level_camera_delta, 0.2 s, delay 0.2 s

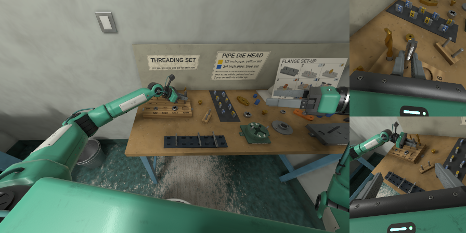R 333 242 311, -68 41 60, 72 22 66, 110. L 65 465 594, 81 50 30, 35 -1 -94, 14. Base. Head 9 47. Camera 1412, 0 73 68, 100 0 0

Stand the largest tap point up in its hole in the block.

R500500500500500500500 L500509500500500500486 B500500500
